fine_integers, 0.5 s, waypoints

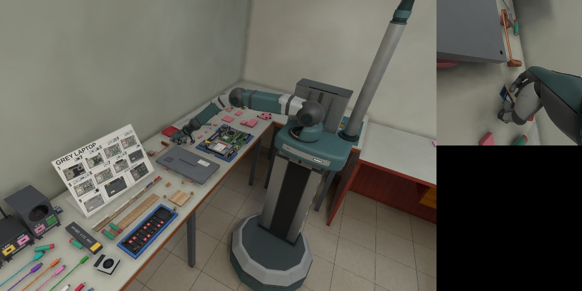R 101 -736 798, -35 -23 -91, 54 -84 0, 13, tips 17 26 106, 17 66 107, 6 44 73. Base. Camera 1071 182 1737, -69 -43 -58, -57 82 5
10098,-73591,79795,28335,8298,-6181,1348,1689,2627,10605,1748,6587,10687,623,4363,7336,0,0,0

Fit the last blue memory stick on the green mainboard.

10002,-73460,79520,28370,8341,-6193,0,1713,3088,10430,1856,6062,10576,627,4372,6536,5,0,-1
